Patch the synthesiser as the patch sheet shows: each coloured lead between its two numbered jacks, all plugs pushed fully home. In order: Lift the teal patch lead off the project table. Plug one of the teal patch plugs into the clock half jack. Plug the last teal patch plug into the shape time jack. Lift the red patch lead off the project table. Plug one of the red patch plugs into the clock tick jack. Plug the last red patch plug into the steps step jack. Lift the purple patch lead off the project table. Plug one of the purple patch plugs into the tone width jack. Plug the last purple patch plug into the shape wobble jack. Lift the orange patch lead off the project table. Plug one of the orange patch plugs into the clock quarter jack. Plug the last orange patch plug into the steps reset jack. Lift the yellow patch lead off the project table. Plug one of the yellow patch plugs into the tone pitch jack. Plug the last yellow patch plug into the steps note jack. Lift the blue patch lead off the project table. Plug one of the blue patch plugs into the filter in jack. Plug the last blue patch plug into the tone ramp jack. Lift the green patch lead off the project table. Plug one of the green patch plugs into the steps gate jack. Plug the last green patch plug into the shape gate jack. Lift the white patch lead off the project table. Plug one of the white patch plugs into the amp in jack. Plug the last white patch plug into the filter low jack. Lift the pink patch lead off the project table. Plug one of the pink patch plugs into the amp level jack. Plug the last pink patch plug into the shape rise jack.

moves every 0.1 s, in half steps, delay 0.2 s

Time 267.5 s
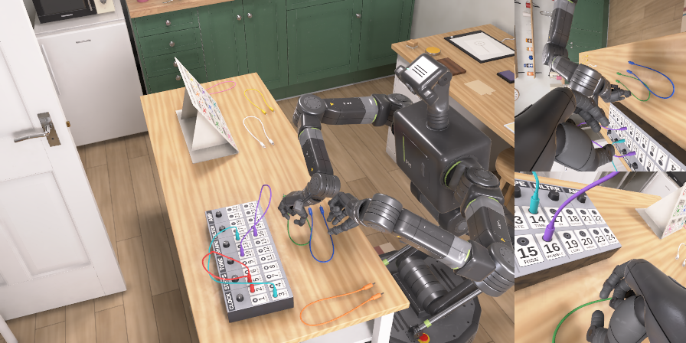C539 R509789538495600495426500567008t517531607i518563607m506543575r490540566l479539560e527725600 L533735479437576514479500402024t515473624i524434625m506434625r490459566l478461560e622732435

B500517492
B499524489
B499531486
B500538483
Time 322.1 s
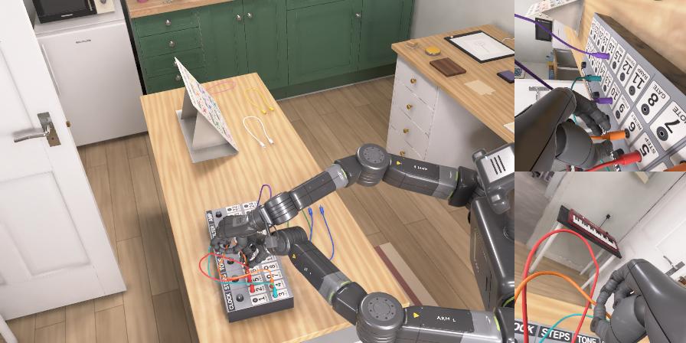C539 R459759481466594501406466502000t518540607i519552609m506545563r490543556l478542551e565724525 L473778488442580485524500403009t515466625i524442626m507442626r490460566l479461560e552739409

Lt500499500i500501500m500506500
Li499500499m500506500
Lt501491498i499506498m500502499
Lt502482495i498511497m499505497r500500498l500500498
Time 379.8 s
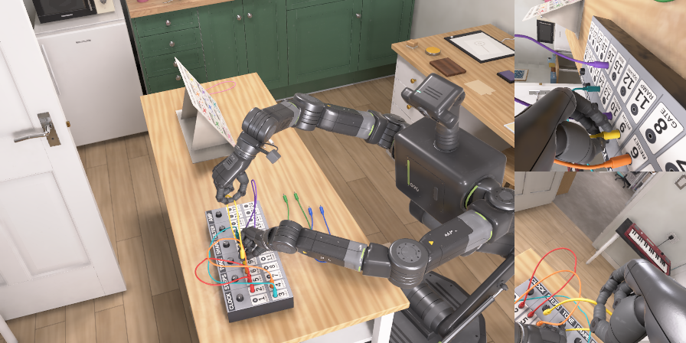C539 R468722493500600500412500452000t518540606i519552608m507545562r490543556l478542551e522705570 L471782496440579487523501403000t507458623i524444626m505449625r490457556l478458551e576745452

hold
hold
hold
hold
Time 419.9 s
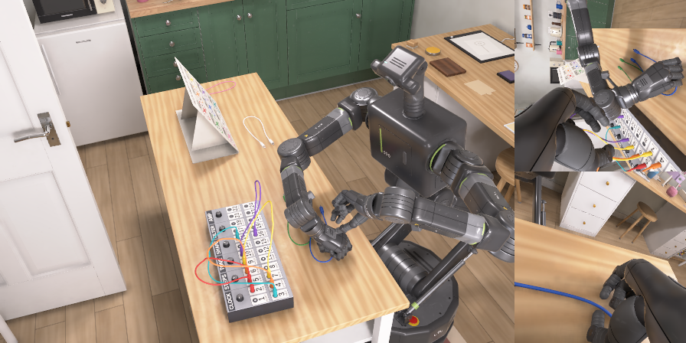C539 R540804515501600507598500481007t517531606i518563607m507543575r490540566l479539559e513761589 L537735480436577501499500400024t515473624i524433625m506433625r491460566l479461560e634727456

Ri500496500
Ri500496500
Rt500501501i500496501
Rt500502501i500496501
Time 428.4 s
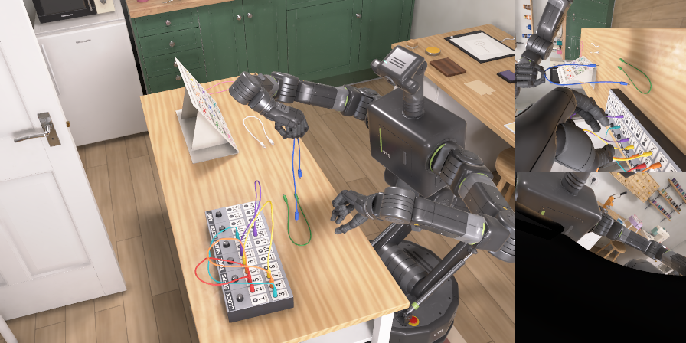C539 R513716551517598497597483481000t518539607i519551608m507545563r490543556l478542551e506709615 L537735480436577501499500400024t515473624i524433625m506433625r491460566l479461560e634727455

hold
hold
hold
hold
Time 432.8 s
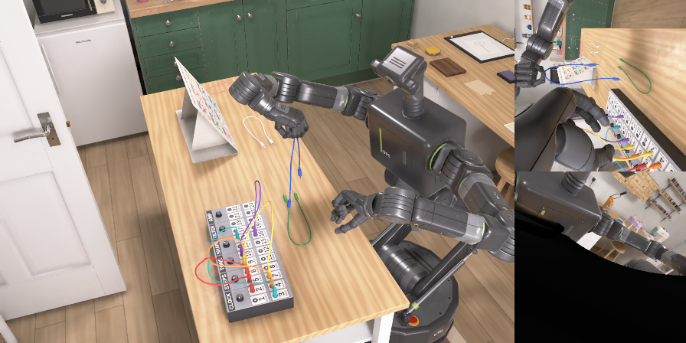C539 R513716551517598497597483481000t518539607i519551608m507545563r490543556l478542551e506709615 L537735480436577501499500400024t515473624i524433625m506433625r491460566l479461560e634727455

hold
hold
hold
hold
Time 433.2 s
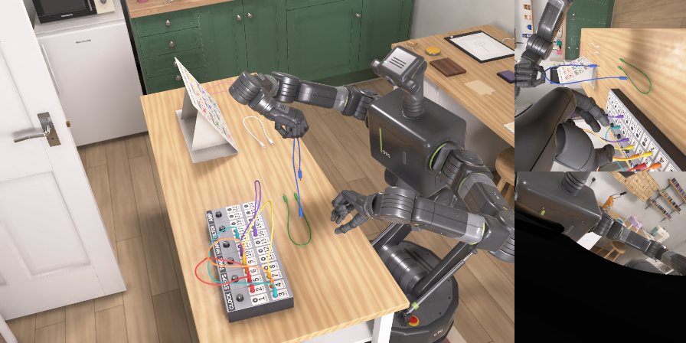C539 R513716551517598497597483481000t518539607i519551608m507545563r490543556l478542551e506709615 L537735480436577501499500400024t515473624i524433625m506433625r491460566l479461560e634727455

hold
hold
hold
hold
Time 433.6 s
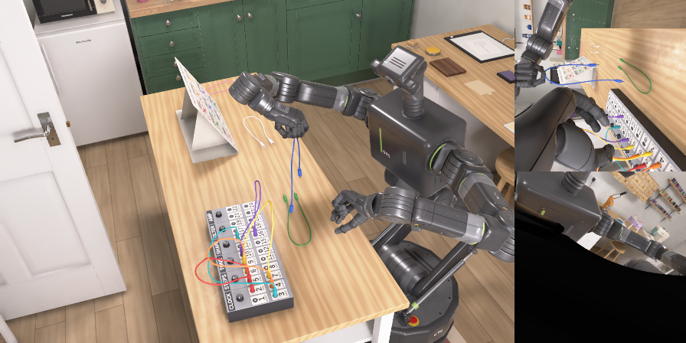C539 R513716551517598497597483481000t518539607i519551608m507545563r490543556l478542551e506709615 L537735480436577501499500400024t515473624i524433625m506433625r491460566l479461560e634727455

hold
hold
hold
hold
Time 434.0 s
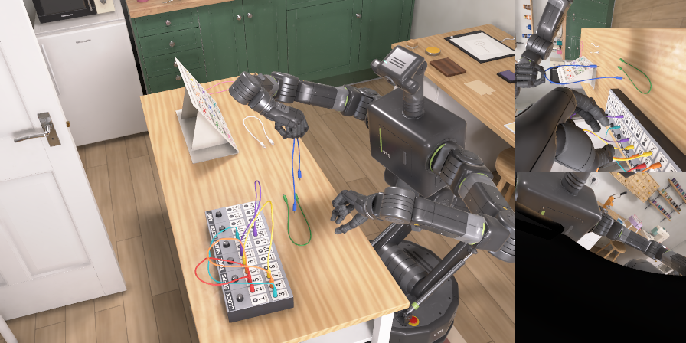C539 R513716551517598497597483481000t518539607i519551608m507545563r490543556l478542551e506709615 L537735480436577501499500400024t515473624i524433625m506433625r491460566l479461560e634727455

hold
hold
hold
hold
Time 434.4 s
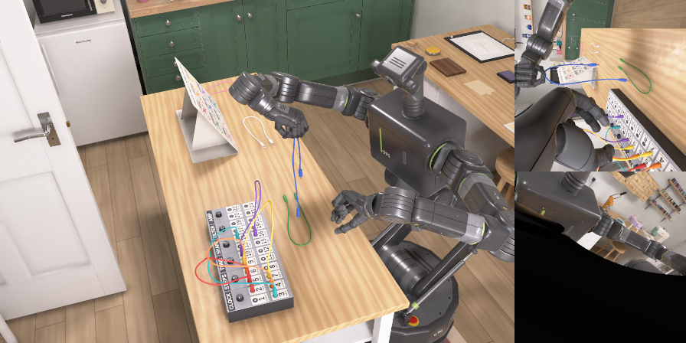C539 R513716551517598497597483481000t518539607i519551608m507545563r490543556l478542551e506709615 L537735480436577501499500400024t515473624i524433625m506433625r491460566l479461560e634727455

hold
hold
hold
hold
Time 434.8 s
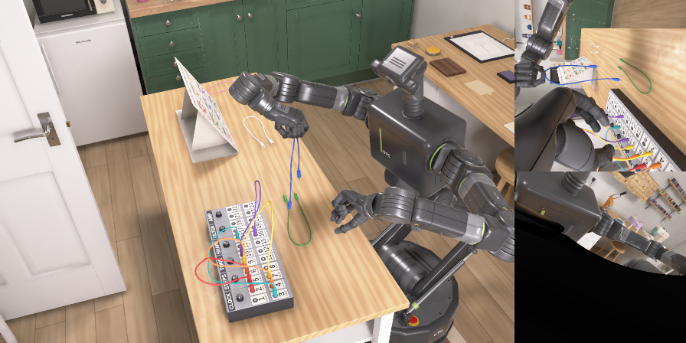C539 R513716551517598497597483481000t518539607i519551608m507545563r490543556l478542551e506709615 L537735480436577501499500400024t515473624i524433625m506433625r491460566l479461560e634727455

hold
hold
hold
hold
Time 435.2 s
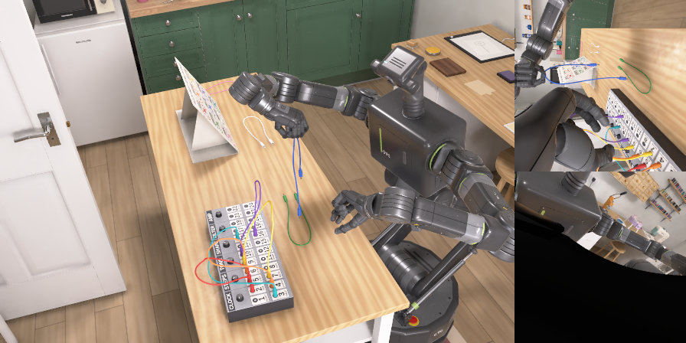C539 R513716551517598497597483481000t518539607i519551608m507545563r490543556l478542551e506709615 L537735480436577501499500400024t515473624i524433625m506433625r491460566l479461560e634727455

hold
hold
R500502504500510500500
R500502504501520498500
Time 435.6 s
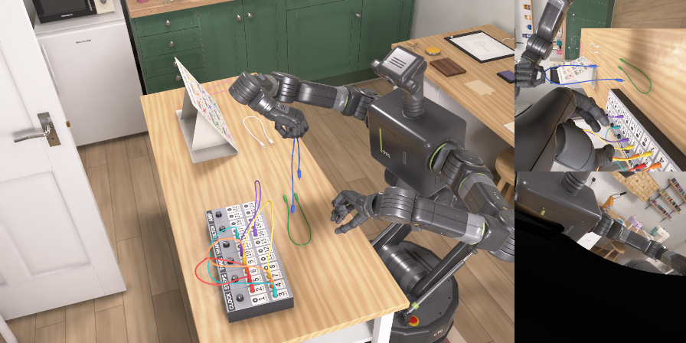C539 R513716551517598497597483481000t518539607i519551608m507545563r490543556l478542551e506709615 L537735480436577501499500400024t515473624i524433625m506433625r491460566l479461560e634727455

R497502505503530499500
R495504504502536501500
R495502504502540501500e498492546
R498502504503540499500
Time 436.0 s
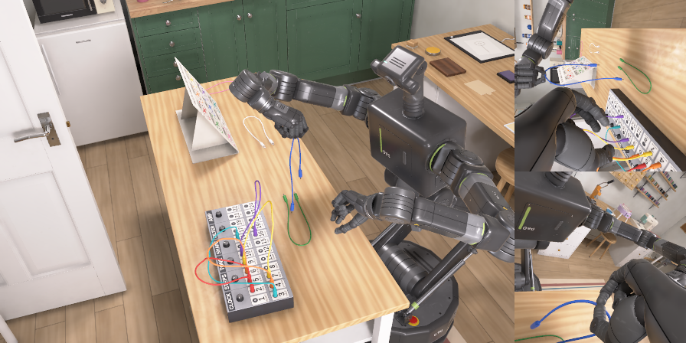C539 R512716551516599495591483463000t518539607i519551608m507545563r490543556l478542551e505710622 L537735480436577501499500400024t515473624i524433625m506433625r491460566l479461560e634727455

R498500504504540500500
R498502504504540502500
R498502504502540501500
R498502504502540501500e507488542 L501502503
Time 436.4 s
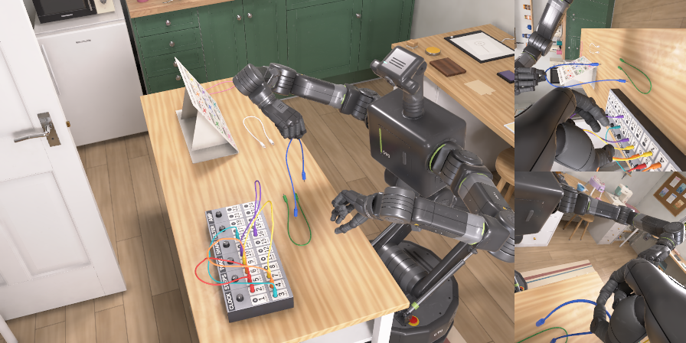C539 R512716551514599494579485440000t517539607i519551608m507545563r490543556l478542551e505709629 L537735480436577501499500400024t515473624i524433625m506433625r491460566l479461560e634727455

R495502504503538499500
R495502504503538499500
R496504503504540502500
R498502504504540502500t504522484
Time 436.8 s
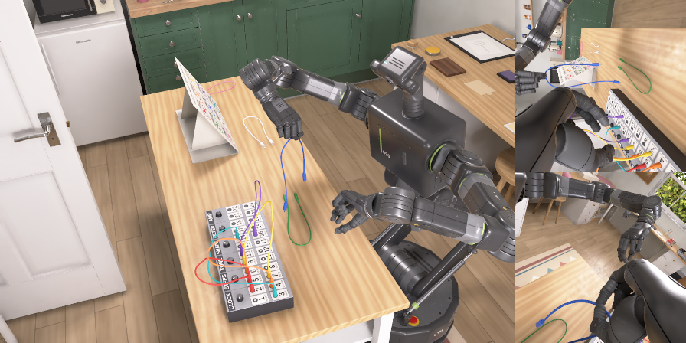C539 R511717551512599492559486420000t517539607i519551608m507545563r490543556l478542551e505707638 L537735480436577501499500400024t515473624i524433625m506433625r491460566l479461560e634727455

R498502504502540501500e515478531 L502502501
R496502503502540501500
R496502503504538502500
R496504503504538500500
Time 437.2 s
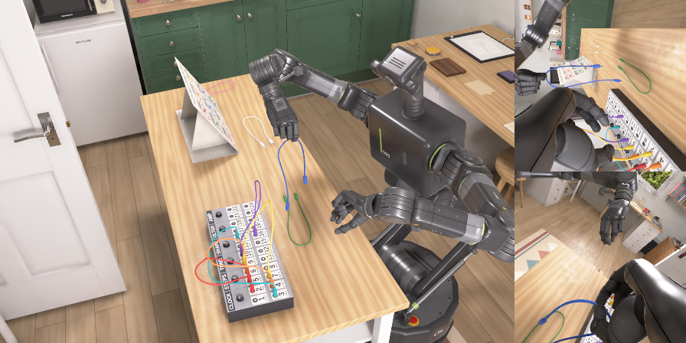C539 R509717551509599492534489406000t517539607i519551608m507545563r490543556l478542551e507704645 L537735480436577501499500400024t515473624i524433625m506433625r491460566l479461560e634727455

R496504503503540499500
R496504503502540501500
R496502503504538502500e523470512
R495502502504538502500 L501502503
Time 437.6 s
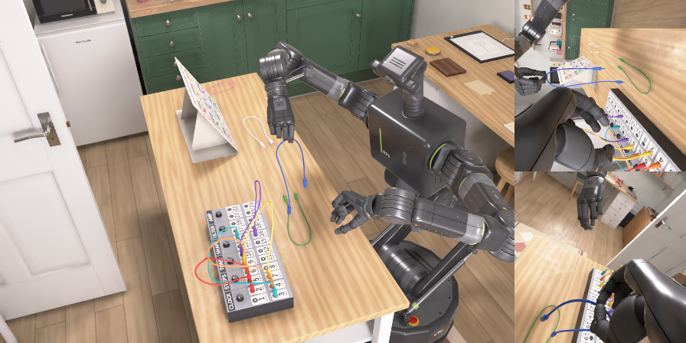C539 R508718551507599492506492401000t517539607i519551608m507545563r490543556l478542551e510701650 L537735479436577501499500400024t515473624i524433625m506433625r491460566l479461560e634727455

R495502502504540502500
R495504502504540502500
R495502502504540500500
R495504502504540500500
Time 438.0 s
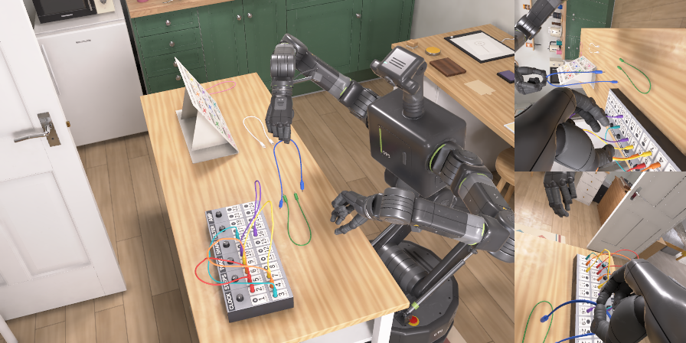C539 R507718551504600493478494403000t517539607i519551608m507545563r490543556l478542551e515695653 L537735479436577501499500400024t515473624i524433625m506433625r491460566l479461560e634727455

R495504502504540502500e526464494
R494504503504538502500e519472490 L500502500
R494502503502538501500e510482485
R492506502503540499500
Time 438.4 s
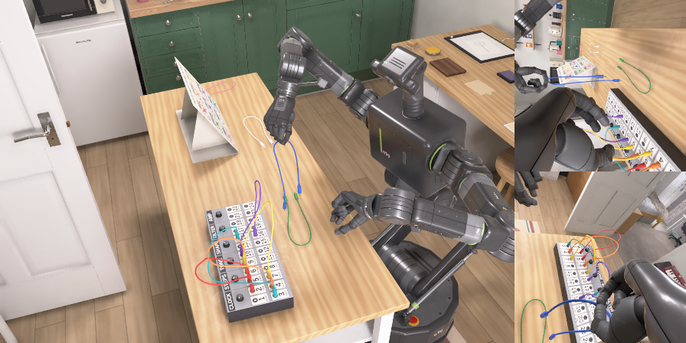C539 R505718551502600495451497413000t517539607i519551608m507545563r490543556l478542551e519689652 L537735479436577501499500400024t515473624i524433625m506433625r491460566l479461560e634727455

R490504501504540500500e504488475
R488504501504540502500e502490471
R486506501504540502500 L502502501
R486506501504538502500
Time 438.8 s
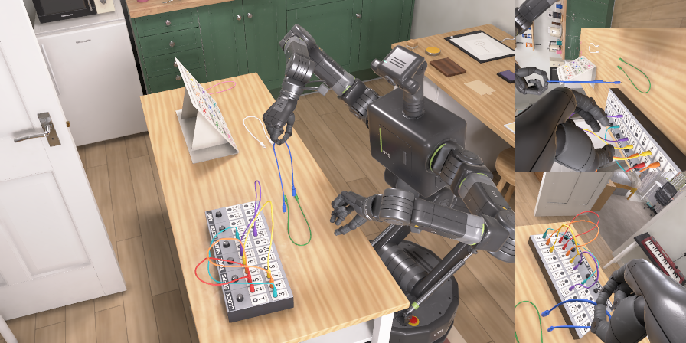C539 R503719551501600497429499430000t517539607i519551608m507545563r490543556l478542551e521686649 L537735479436577501499500400024t515473624i524433625m506433625r491460566l479461560e634727455

R483506502504530500500e499496472
R480508503502522501500e489506478 L501502503
hold
R495502504
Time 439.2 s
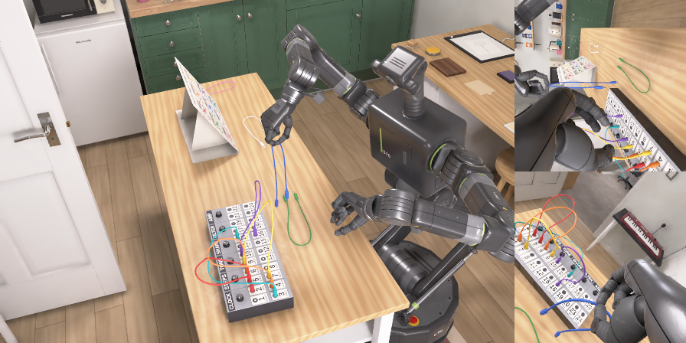C539 R499720551500600500414500450000t517540607i519551608m507545563r490543556l478542551e522684643 L537735479436577501499500400024t515473624i524433625m506433625r491460566l479461560e634727455

R503502504500500500500
hold
R501500503
hold
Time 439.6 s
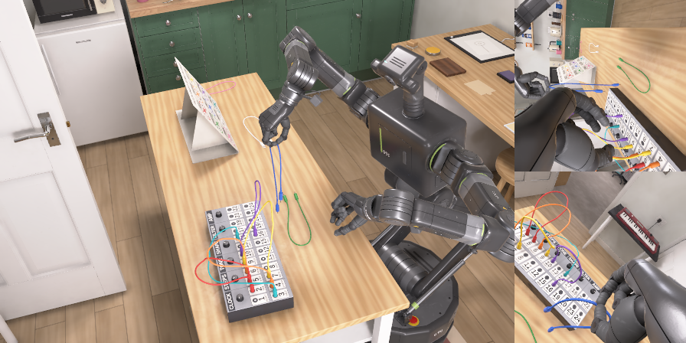C539 R498721551499600500412499452000t517539607i519551608m507545563r490543556l478542551e521685642 L537736479436577501499500400024t515473624i524433625m506433625r491460566l479461560e634727455

hold
hold
hold
hold
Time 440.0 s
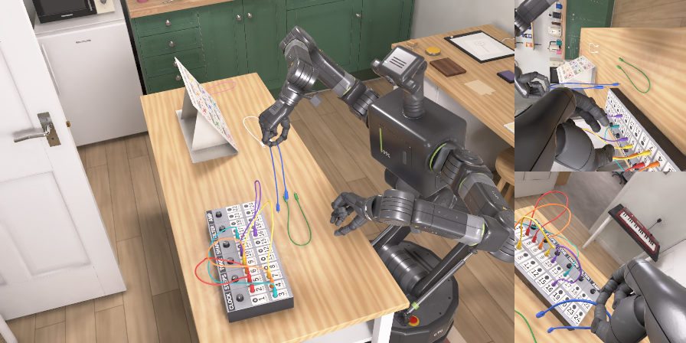C539 R498720551499600500412499452000t517539607i519551608m507545563r490543556l478542551e521684642 L536736479436577501499500400024t515473624i524433625m506433625r491460566l479461560e634727455

hold
hold
hold
hold
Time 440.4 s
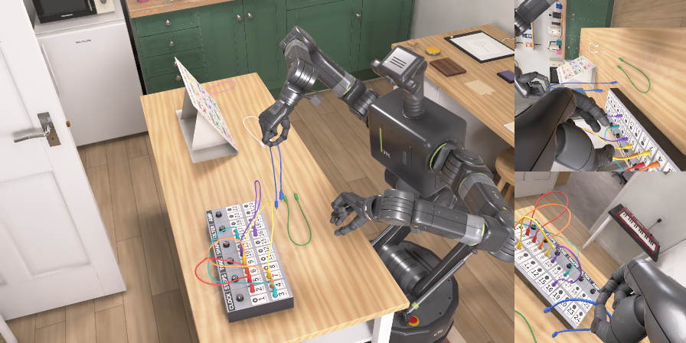C539 R498720551499600500412499452000t517539607i519551608m507545563r490543556l478542551e521684642 L537736479436577501499500400024t515473624i524433625m506433625r491460566l479461560e634727455

hold
hold
hold
hold
